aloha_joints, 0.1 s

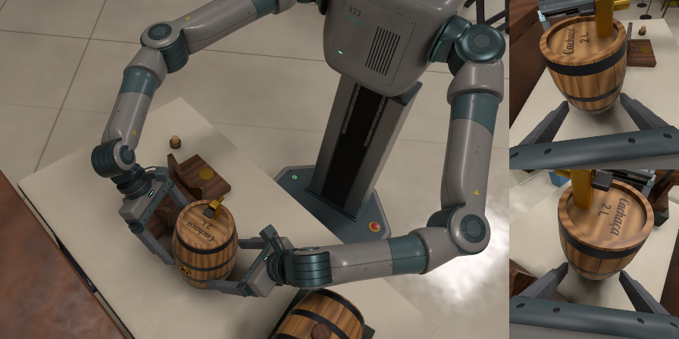R joints 78 23 -83 54 -66 77 -79, 746 -94 90, -13 56 -82, 97 24 0, 113. L joints 64 27 -65 73 -81 64 -52, 726 32 85, 5 -70 -71, -100 -7 1, 114. Torso joints 752. Base. Camera 1167 328 1101, -54 -32 -78, -59 80 8
[1.122, 0.471, -1.134, 1.280, -1.422, 1.126, -0.909, 0.89, 1.364, 0.404, -1.446, 0.935, -1.154, 1.337, -1.384, 0.89, 0.752, 0.000, 0.000, 0.000]

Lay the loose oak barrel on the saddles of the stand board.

[1.123, 0.455, -1.137, 1.273, -1.426, 1.117, -0.904, 0.87, 1.360, 0.394, -1.447, 0.943, -1.154, 1.327, -1.374, 0.87, 0.752, 0.000, 0.000, 0.000]
